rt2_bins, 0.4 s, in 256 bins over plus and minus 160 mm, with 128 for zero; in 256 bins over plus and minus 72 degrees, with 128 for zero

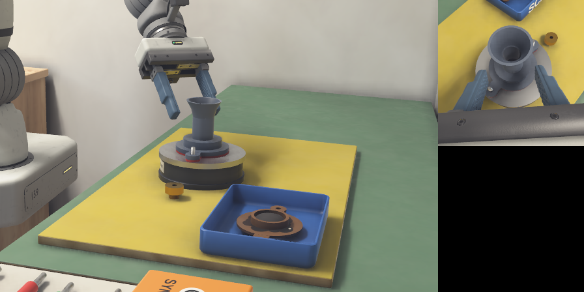R 492 -162 110, 47 -54 -70, -76 -65 1, 59. Camera 694 -1129 325, -16 95 -27, 98 18 4

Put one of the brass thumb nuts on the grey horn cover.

0 123 148 120 149 146 130 159
